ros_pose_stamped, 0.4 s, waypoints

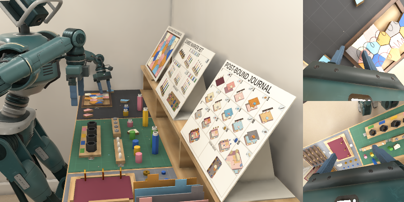R 311 -332 290, 1 0 -100, 0 100 0, 110. L 294 589 35, 23 -26 -94, -74 -67 1, 54. Base. Camera 550 -1457 652, 2 95 -31, 100 -1 2
right_pose: {position: {x: 0.3108, y: -0.3316, z: 0.2896}, orientation: {x: 0.000, y: 1.000, z: -0.002, w: 0.005}}
right_gripper: {position: 0.1100}
left_pose: {position: {x: 0.2936, y: 0.5895, z: 0.0351}, orientation: {x: 0.901, y: -0.398, z: 0.159, w: 0.074}}
left_gripper: {position: 0.0542}
base: {forward: 0.0000, left: 0.0000, turn_left: 0.000}

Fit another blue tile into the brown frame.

right_pose: {position: {x: 0.3106, y: -0.3315, z: 0.2898}, orientation: {x: 0.000, y: 1.000, z: -0.002, w: 0.005}}
left_pose: {position: {x: 0.2941, y: 0.5930, z: 0.0489}, orientation: {x: 0.897, y: -0.408, z: 0.153, w: 0.071}}
left_gripper: {position: 0.0572}
base: {forward: 0.0000, left: 0.0001, turn_left: 0.000}
